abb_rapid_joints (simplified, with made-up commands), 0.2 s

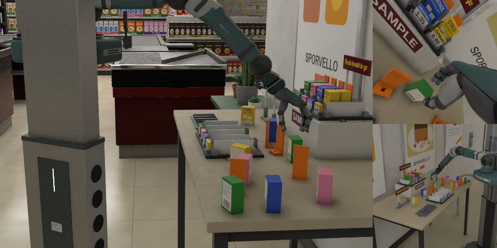R joints 79 76 59 6 -19, 208 -720 958, -18 -10 -98, 44 -90 1, 46, tips 15 16 124, 21 77 126, 4 78 126. Torso joints 859. Base. Camera -1343 -1045 1348, 88 41 -24, 42 -91 1
MoveAbsJ [78.7,75.9,59.0,5.9,-18.6], v10, fine, tool0;
g_MoveTo 45.9;
Set_thumb [14.7,16.3,124.3];
Set_index [21.4,76.9,125.7];
Set_middle [4.5,77.5,125.7];
Set_torso [858.8];
Set_base [0.0,0.0,0.0];

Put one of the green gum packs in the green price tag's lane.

MoveAbsJ [78.6,78.7,54.4,7.2,-18.5], v100, fine, tool0;
Set_thumb [14.8,16.6,124.3];
Set_index [21.4,77.0,125.7];
Set_middle [4.5,77.1,125.7];
